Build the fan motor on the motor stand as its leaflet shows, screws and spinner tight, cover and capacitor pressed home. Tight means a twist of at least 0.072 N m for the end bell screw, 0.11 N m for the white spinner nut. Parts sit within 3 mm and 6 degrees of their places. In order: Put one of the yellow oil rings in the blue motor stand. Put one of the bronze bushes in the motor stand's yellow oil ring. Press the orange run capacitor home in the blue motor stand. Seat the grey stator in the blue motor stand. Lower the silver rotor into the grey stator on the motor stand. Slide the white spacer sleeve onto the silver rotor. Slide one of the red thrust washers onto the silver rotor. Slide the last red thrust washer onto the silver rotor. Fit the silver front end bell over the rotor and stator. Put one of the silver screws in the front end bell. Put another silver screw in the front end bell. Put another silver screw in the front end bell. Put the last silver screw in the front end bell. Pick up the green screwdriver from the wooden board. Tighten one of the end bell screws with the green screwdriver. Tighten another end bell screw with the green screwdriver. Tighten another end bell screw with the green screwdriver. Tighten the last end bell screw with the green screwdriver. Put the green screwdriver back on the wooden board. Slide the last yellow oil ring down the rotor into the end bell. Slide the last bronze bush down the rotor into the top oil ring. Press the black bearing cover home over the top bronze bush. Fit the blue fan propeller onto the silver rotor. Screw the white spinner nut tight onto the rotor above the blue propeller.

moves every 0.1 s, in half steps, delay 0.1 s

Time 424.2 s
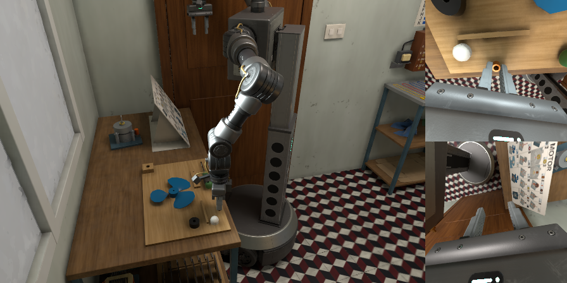C530 R483576636500600500404500473048e519489691 L504701471500600500507500600016e536577471

L500500500500500500495
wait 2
L492482510
L482466519
L463458542
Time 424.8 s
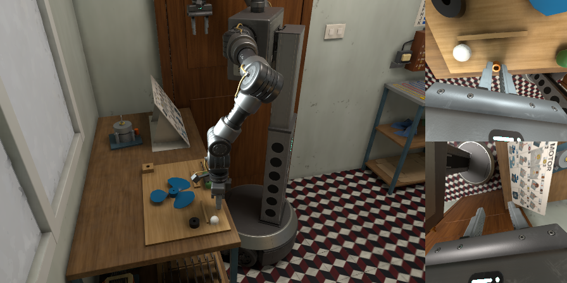C530 R483576636500600500404500473048e519489691 L502696473500600499506501600015e536575471

L442462564e465488494
L427468577e445498493
L422476581e434510495
L424484580
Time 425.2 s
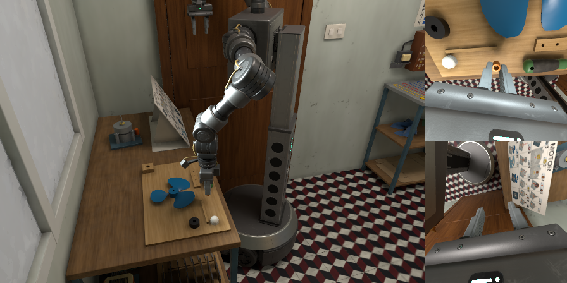C530 R483576636500600500404500473048e520490691 L490691487500600499507501600015e526574470

L422488581
L424492583e374498510
L424494583e366496519
L424494586e377504522
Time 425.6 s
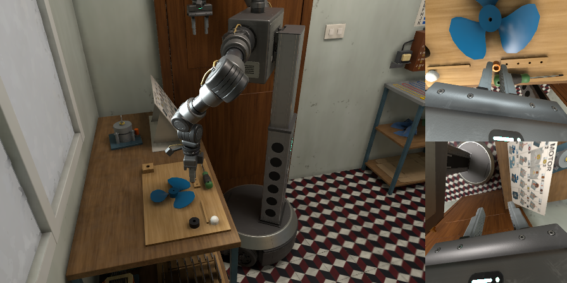C530 R483576636500600500404500473048e519490691 L474689503500600499507501600015e503574472

L422488584
L425478581
L428466579
L430456577
